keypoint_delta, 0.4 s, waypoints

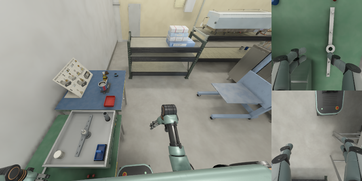R 192 707 278, 0 100 0, -100 0 -7, 126, tips 0 -75 146, 12 74 147, -12 74 147. L -606 814 -16, -1 100 -7, -100 -1 2, 56, tips 0 37 145, 12 -36 146, -12 -36 146. Base. Camera 1661, 0 74 68, 100 0 0

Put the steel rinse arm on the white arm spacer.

R500500500499500500499500500 L443526491498501513506499523t500500500i500500500m500500500 B500499500
